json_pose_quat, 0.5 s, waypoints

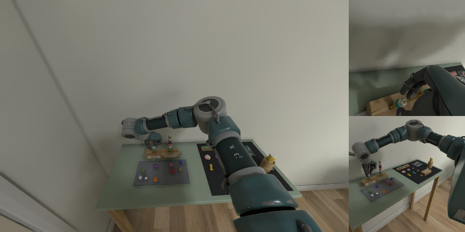R 617 -104 78, -1 -1 -100, 43 -90 0, 23, tips 15 28 124, 24 65 125, 6 66 126, -10 42 64, -21 38 58. Base. Camera 138 -36 572, 79 -32 -53, -38 -93 0
{"arm": {"position": [0.617, -0.104, 0.078], "rotation": [0.002, 0.976, 0.220, -0.003], "gripper": 0.023, "thumb": [0.015, 0.028, 0.124], "index": [0.024, 0.065, 0.125], "middle": [0.006, 0.066, 0.126], "ring": [-0.010, 0.042, 0.064], "little": [-0.021, 0.038, 0.058]}, "base": [0.000, 0.000, 0.000]}

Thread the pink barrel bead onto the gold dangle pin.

{"arm": {"position": [0.577, -0.121, 0.076], "gripper": 0.024, "thumb": [0.015, 0.027, 0.124], "index": [0.024, 0.066, 0.125], "middle": [0.006, 0.067, 0.125], "ring": [-0.010, 0.040, 0.066], "little": [-0.021, 0.039, 0.059]}}
